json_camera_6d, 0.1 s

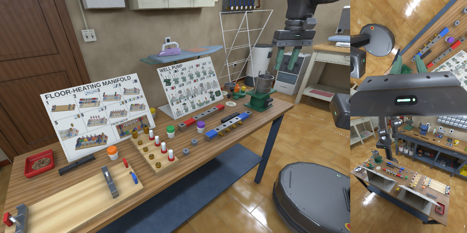R 406 -187 620, 4 85 53, -99 -2 11, 35. Base. Camera 1297, -4 -85 -52
{"arm": {"position": [0.406, -0.187, 0.620], "rotation": [-0.103, 0.528, -0.843, -0.994, -0.018, 0.110], "gripper": 0.035}, "base": [0.000, 0.000, 0.000]}

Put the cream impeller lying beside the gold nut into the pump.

{"arm": {"position": [0.406, -0.188, 0.620], "rotation": [-0.103, 0.528, -0.843, -0.994, -0.018, 0.110], "gripper": 0.035}, "base": [-0.012, -0.042, 0.011]}
